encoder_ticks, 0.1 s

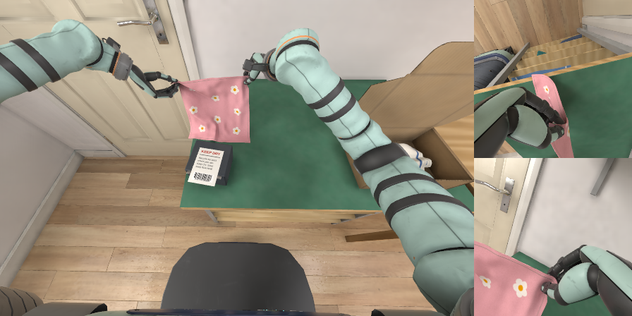R joints 69 31 -31 101 60 -93 91, 628 -19 189, 20 42 -88, 98 0 22, 0, tips 14 37 103, 18 48 104, 4 40 104. L joints 89 74 -75 83 155 -67 160, 627 199 182, 45 -88 -16, 34 0 94, 0, tips 12 -36 103, 18 -45 104, 3 -44 104. Torso joints 165. Base. Camera 190 2 482, 50 1 -86, 2 -100 0
2836,2395,1700,3196,2729,989,3084,0,14,37,103,18,48,104,4,40,104,3062,2886,1192,2992,3813,1283,3870,0,12,-36,103,18,-45,104,3,-44,104,165,0,0,2048

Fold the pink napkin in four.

2858,2404,1708,3292,2805,857,3194,0,15,44,99,17,43,102,4,37,103,3076,2979,1204,3113,3820,1287,3915,0,14,-43,100,17,-39,102,4,-43,103,165,0,0,2048
